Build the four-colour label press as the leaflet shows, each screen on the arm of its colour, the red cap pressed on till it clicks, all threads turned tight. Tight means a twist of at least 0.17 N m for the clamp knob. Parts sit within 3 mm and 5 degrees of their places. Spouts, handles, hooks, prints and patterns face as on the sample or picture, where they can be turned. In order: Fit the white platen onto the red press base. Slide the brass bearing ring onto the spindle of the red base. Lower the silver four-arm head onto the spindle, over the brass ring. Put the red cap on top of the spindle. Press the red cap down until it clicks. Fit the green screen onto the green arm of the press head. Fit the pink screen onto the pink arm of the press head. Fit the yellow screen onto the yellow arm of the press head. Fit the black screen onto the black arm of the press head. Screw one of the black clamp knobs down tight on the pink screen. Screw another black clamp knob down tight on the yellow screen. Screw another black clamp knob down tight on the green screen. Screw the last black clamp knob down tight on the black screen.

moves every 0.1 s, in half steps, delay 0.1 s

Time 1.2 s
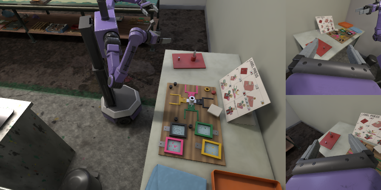C551 R527637483579536550554497416094e443689440 L513653608550519416414505449094e414649699

hold
B500500498
B500500493
B500500485
B500500477
R499500497 B500500469
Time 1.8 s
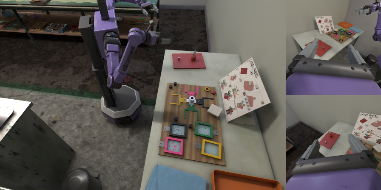C551 R526637481580536548553497415094e441689439 L514653607549519415413504451094e417649699

L501500498 B500500462
L501500498 B500500455
B500500449
R498500499 B500500443
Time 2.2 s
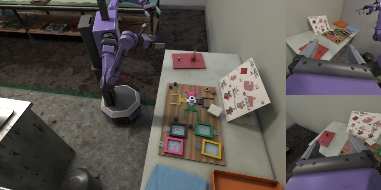C551 R516637468584536540544497410094e428689436 L518653595540519410408504460094e431649697

L499500497 B500500438
B500500432
R499500497 B500500428
B500500423
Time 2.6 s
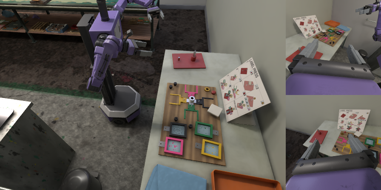C551 R498637451590536524527497404094e405689435 L522653575523519405403504477094e454648691

B500500420
B500500417
B500500415
B500500413
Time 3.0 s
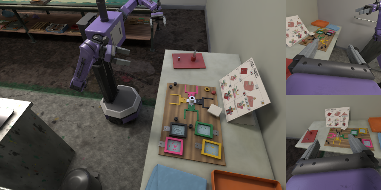C551 R469637433593536503504497400094e376689439 L521653548501519402400504500094e482648676

B500500412
B500500411
B500500412
B500500413
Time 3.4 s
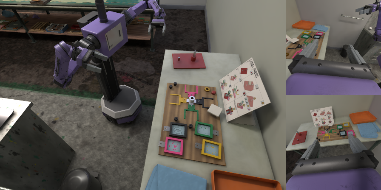C551 R434637421591536480479497402094e345689450 L514653520476519405403504525094e508648654

B500500415
B500500417
B500500421
B500500425
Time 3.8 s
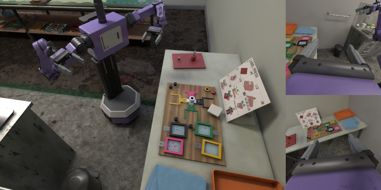C551 R399637419583536458456497410094e319689469 L500653495454519413412504548094e527648626

B500500429
B500500433
B500500439
B500500445
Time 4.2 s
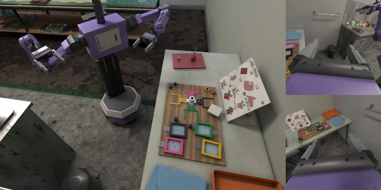C551 R369637423573536442438497421094e302689489 L483653477437519425424504565094e538648600

R502500501 B500500451
L502500501 B500500458
B500500465
B500500472
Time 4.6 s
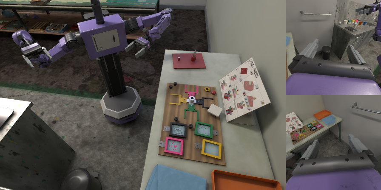C551 R349637431563536432427497431094e292689505 L470653467426519435435505575094e541648580

R503498499 L502500501 B500500479
B500500487
R504500500 L504500501
B504500500
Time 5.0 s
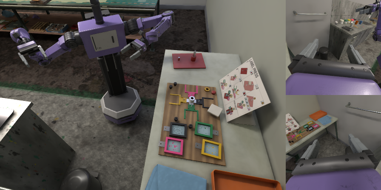C551 R340637434559536428423497436094e288689513 L464653463422519440440505580094e542648572

R502500501 B511500501
L501500498 B520500501
B529500500
B537500500
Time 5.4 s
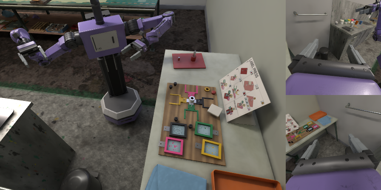C551 R342636432559536427423497436094e290689509 L465653460422519440440505580094e544649568

B544500500
B551500500
B557500500
B562500500
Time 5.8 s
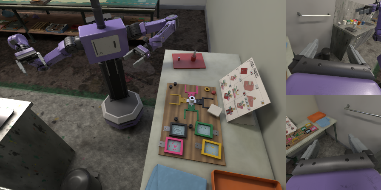C551 R347637414559536427423497436094e295689492 L470653443422519440440505580094e549649551

B566500500
B570500500
B573500500
B574500500
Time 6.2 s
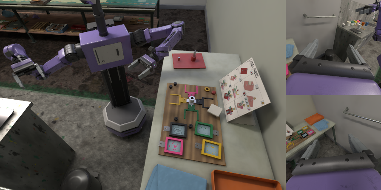C551 R355637388559536427423497436094e303689466 L479653417422519440440505580094e557649525

B574500500
B574500500
B573500500
B570500500
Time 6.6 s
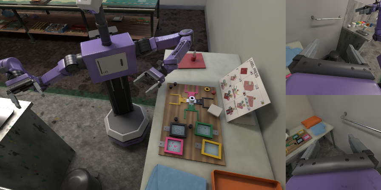C551 R365637359559536428423497436094e313689437 L488653387422519440440504580094e567649496

B566500500
B562500500
B557500500
B550500500
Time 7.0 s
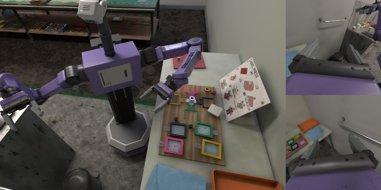C551 R374637332559536428423497436094e321689410 L497654360422519440440504580094e575649469

B543500500
B536500500
B529500500
B521500500
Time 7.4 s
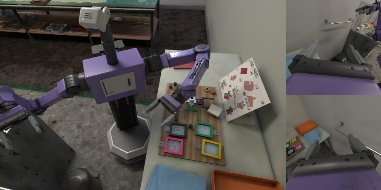C551 R379637314559536428423497436094e327689392 L503654342422519440440504580094e581649452

B512500500
B504500502
B500500510
B499500524
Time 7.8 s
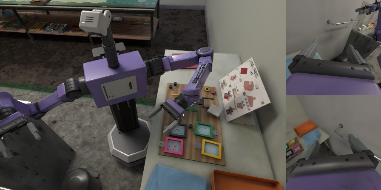C551 R381637308559537428423497436094e329689387 L505654337422519440440504580094e583649446

R502500501 B500500541
R506500496 L505502498 B500500554
R508500496 B500500564
L504500501 B500500571
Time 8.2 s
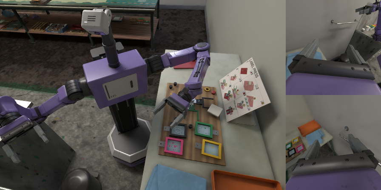C551 R395637302566536434430497429094e335689375 L514653344429519432432505573094e581649460

L500498504 B500500576
B500500577
B500500575
B500500570
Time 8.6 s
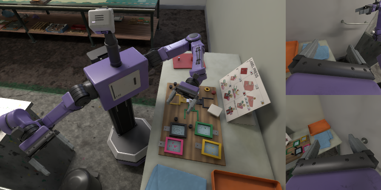C551 R425637295578536449447497415094e350688352 L533653360445519419418505557094e573649488

R500500500 B500500563
B500500552
B500500539
R496500499 B500500524
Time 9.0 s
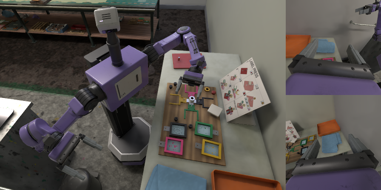C551 R452637293586536465463497407094e368688336 L546653378461519410409504541094e562649511

L497500497
R494500498
hold
hold
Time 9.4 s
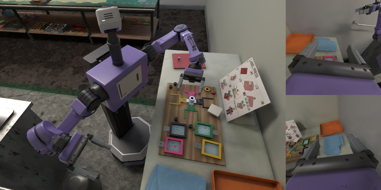C551 R458637293588536468467497406094e372689333 L548653382465519408407504537094e559649515

hold
hold
hold
L505498498497498501500
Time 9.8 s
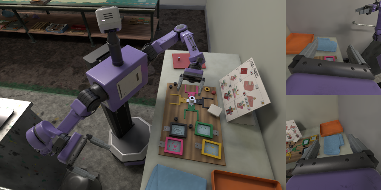C551 R457637293588536468467497406094e372689333 L548653381465519408407504537094e559649515

L518496492494492504500
L539494482490482509500
L563496474484472513500
L590504470483460517500
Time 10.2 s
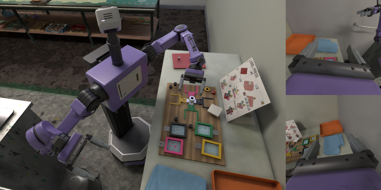C551 R457637293588536468467497406094e372689333 L551653380468515406406503533094e559649515

L617518473485448518500
L642542480491436518500
L662570496499426519500
L671602517512420519500e508526495
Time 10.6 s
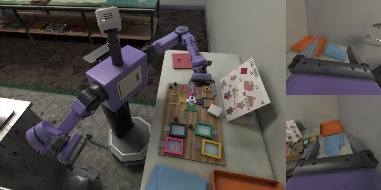C551 R457637293588536468467497406094e372689333 L569655375495505400400495505094e560652513

L666634540525418518500e507524492
L652662563540422519500e507526492
L625676583548428520500e507528492
L597676596554436522500e506526496
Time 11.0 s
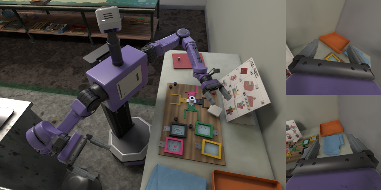C551 R457637293588536468467497406094e372689333 L598676380539518410410487458094e562656512

L566664599553448524500e505522498
L540640594549460523500e501516496
L520610578542470520500e501514496
Re501500496 L510574555529480513500e501512496
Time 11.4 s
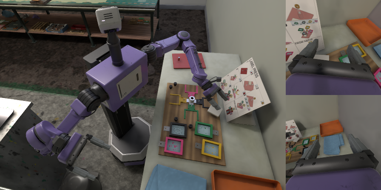C551 R457637293588536468467497406094e372689333 L612705397561549437431494428094e562660512

L502540530516490508500
L500516513507496503500
hold
hold
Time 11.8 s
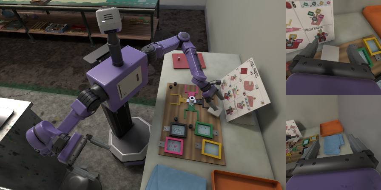C551 R457637293588536468467497406094e372689332 L613715404562560450437500422094e562661511

hold
L501520498
L501540496
L501558498
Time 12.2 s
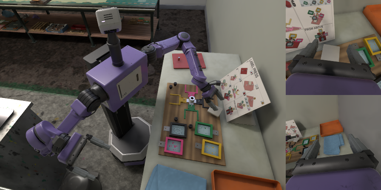C551 R457637293588536468467497406094e372689333 L613717404562560450437500422094e562662511

L501562498
L500562500
L499560502
L500544500
